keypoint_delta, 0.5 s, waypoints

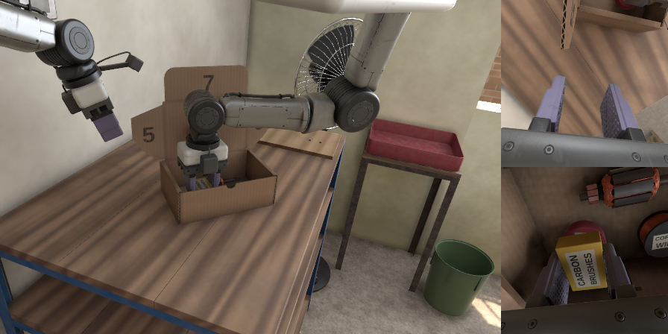R -73 432 701, 0 100 0, 89 0 45, 39. L -258 304 692, 31 94 15, 44 0 -90, 43. Base. Camera 1329, 4 47 88, 100 -8 0

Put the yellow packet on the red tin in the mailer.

R500518500490501495510501505 L500500500 B500500500
